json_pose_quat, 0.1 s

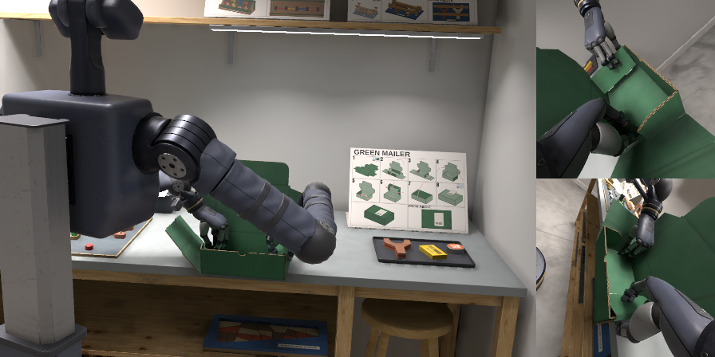R 535 -240 914, 10 0 -99, 25 97 2, 38, tips 15 25 124, 23 75 126, 7 82 124, -10 40 63, -21 39 57. L 536 -14 884, 9 3 -100, -34 94 0, 0, tips 17 -39 124, 25 -52 126, 6 -49 123, -10 -43 56, -22 -42 51. Base. Camera -881 -865 1504, 88 42 -23, 44 -90 3
{"right": {"position": [0.535, -0.240, 0.914], "rotation": [0.051, 0.127, 0.991, 0.004], "gripper": 0.038, "thumb": [0.015, 0.025, 0.124], "index": [0.023, 0.075, 0.126], "middle": [0.007, 0.082, 0.124], "ring": [-0.010, 0.040, 0.063], "little": [-0.021, 0.039, 0.057]}, "left": {"position": [0.536, -0.014, 0.884], "rotation": [0.045, -0.171, 0.984, 0.007], "gripper": 0.000, "thumb": [0.017, -0.039, 0.124], "index": [0.025, -0.052, 0.126], "middle": [0.006, -0.049, 0.123], "ring": [-0.010, -0.043, 0.056], "little": [-0.022, -0.042, 0.051]}, "base": [0.000, 0.000, 0.000]}

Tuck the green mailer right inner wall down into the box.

{"right": {"position": [0.544, -0.237, 0.912], "rotation": [0.037, 0.050, 0.998, -0.001], "gripper": 0.023, "thumb": [0.016, 0.032, 0.123], "middle": [0.006, 0.080, 0.124], "ring": [-0.010, 0.040, 0.061], "little": [-0.020, 0.040, 0.055]}, "left": {"position": [0.536, -0.014, 0.882], "rotation": [0.043, -0.170, 0.985, 0.007], "thumb": [0.020, -0.078, 0.101], "index": [0.018, -0.031, 0.115], "middle": [0.005, -0.035, 0.114], "little": [-0.021, -0.041, 0.052]}}
